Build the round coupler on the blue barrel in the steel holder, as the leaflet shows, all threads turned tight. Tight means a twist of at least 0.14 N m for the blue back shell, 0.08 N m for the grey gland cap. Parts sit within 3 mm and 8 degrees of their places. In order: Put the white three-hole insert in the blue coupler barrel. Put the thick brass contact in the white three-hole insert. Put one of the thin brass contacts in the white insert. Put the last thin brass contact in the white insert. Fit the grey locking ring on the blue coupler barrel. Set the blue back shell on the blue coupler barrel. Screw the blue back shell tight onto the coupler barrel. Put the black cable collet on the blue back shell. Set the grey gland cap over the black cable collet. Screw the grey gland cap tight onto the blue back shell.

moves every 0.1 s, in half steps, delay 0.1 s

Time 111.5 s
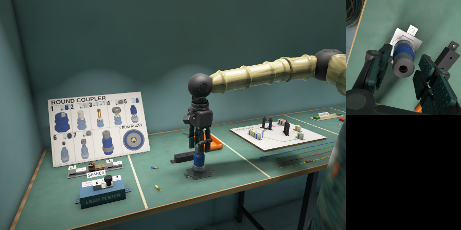C518 R523594443500600500441500581048e641523459

R498500499500400500500e497508501
R499498497500400500500
R500500500500398500500
R500500500498398499500e502506501
R499500497499398497500
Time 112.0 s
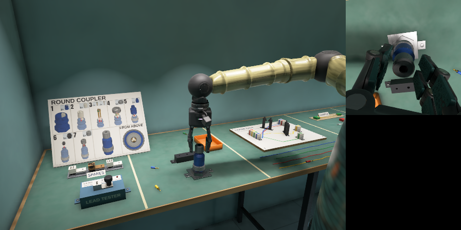C518 R523594444499600500400499498048e642524459

R499500497500398500500
R498498499500400500500e504510501
R500498500500400500460
R500500500500430500460
R500500500500472500460
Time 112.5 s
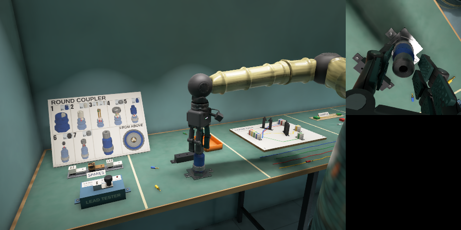C518 R523594444500600500442500418038e642526460

R501500498500494500490
R501500498500500500490
R498500499500532500490
R498500499500574500500
R501502498500594500500e498498499
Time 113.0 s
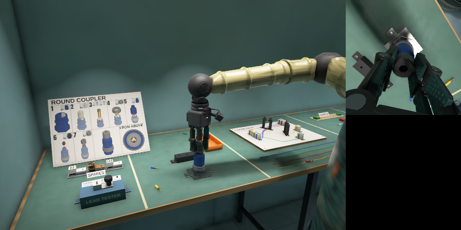C518 R523594444499600500434500425030e642526460

R501502498500600500500
R501502498500602500500
R500502500500602500500e500498500
R498502499500602500500
R498502499500602500500
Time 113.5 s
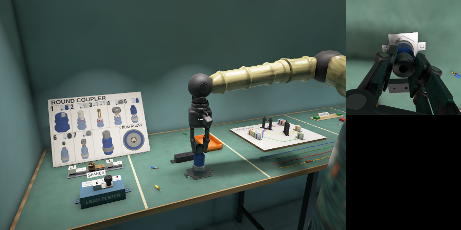C518 R523594443500600500401500511030e642524459

R501502498502600501500e498498499
R501502498502600501500
R500502500502602501500
R498502499500602500500e494498500
R498502499501602498500
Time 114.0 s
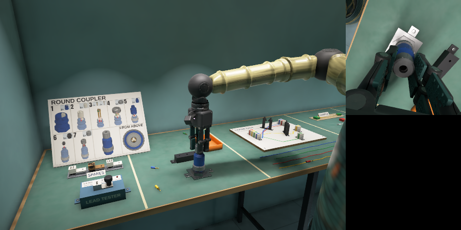C518 R523594443500600500453500588030e641522459

R500502500503602499500
R500502500502602501500e498498499
R500502500502600501500
R500502500503600499500
R500502500503602499500e494496500
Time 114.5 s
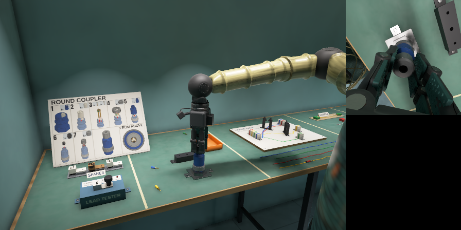C518 R523594443499600499546501589030e641521459

R500502500503602499500
R500502500501602498500
R500502500501602498500
R500502500503602499500e494496500
R500502500501600498500
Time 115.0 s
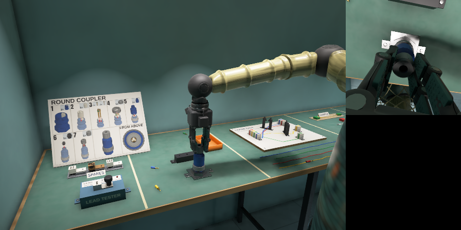C518 R523594443499600500599501512030e641519459

R500502500501600498500
R500502500501602498500e498492499
R500502500501582498500
R500502500501542498500
hold
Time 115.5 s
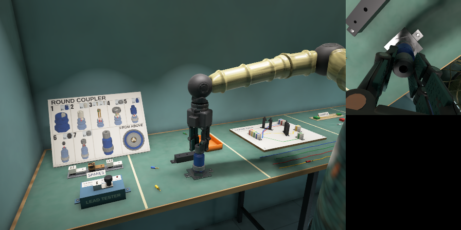C518 R523594443499600500575500434030e641518459

hold
R501500498501500498518
hold
hold
R500500500
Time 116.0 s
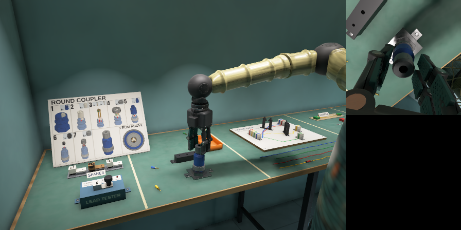C518 R523594443500600500574500432048e640517458

hold
hold
R498498499500456500500
R498498499498414499500e499510502
R500498500498400499500
R502500501498398499500
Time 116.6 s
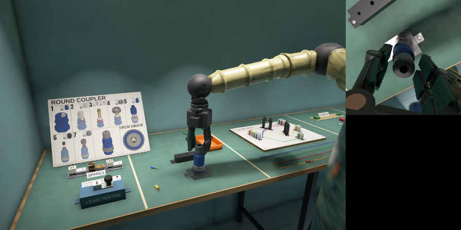C518 R523594443500600500591500459048e640518459

R501500498500398500500e504508501
R499500497500398500500
R498500499498398499500
R500498500498400499500e504510501
R500498500500400500500
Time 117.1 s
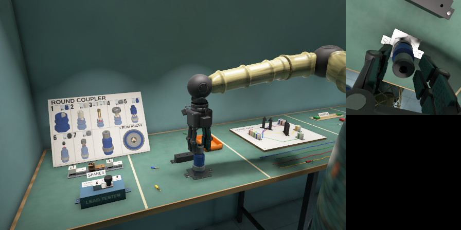C518 R523594443500600500585500553048e640520459

R500500500500398500500
R498500499498398499500e504506501
R499500497498398499500
R501500498500398500500
R500498500500400500500e502508501
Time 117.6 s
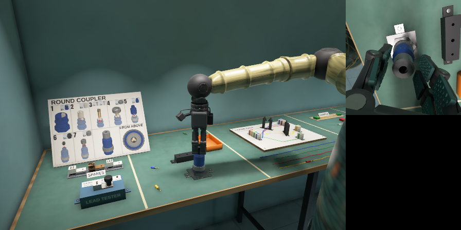C518 R523594443500600500505500600048e641522459

R498498499498400499500
R498500499498398499500
R498500499500398500500e504508501
R501500498500400500500
R501500498498400499500
